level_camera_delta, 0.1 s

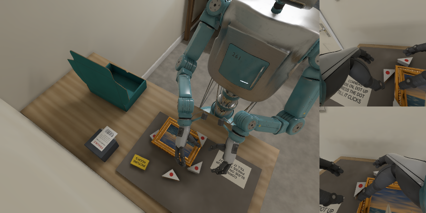R 131 795 236, 45 74 -49, -68 -7 -73, 96, tips 16 -12 123, 21 106 124, 4 107 125. L 225 799 215, -53 85 -2, -6 -1 100, 78, tips 15 0 124, 22 -93 125, 4 -94 125. Base. Camera 922, -1 85 52, 100 1 0

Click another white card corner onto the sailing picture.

R500500500t499500500i500500500m500500500 L485509496499528500501t500500500i500500500
